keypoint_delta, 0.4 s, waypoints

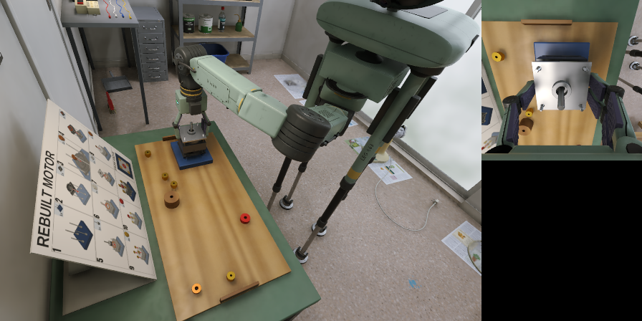R -93 531 661, 0 100 0, 91 0 42, 79. Base. Camera 646, 10 69 71, 99 -14 0

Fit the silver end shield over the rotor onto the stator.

R500501500491500497510500503 B500500500
